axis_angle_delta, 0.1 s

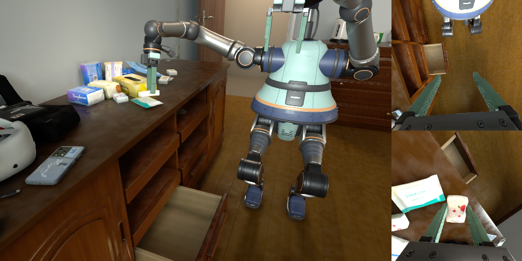R 415 -533 807, 33 7 -94, 65 71 28, 44. L 404 -72 988, 0 0 -100, 0 100 0, 80. Camera 1220 -39 1093, -84 -32 -44, -36 93 0

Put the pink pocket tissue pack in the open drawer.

right position: -1.8 1.9 0.2; rotation: 0.56 -0.68 0.47 5.4; gripper: 4.3
left position: 0.0 0.0 0.0; rotation: -0.07 -0.93 0.35 0.1
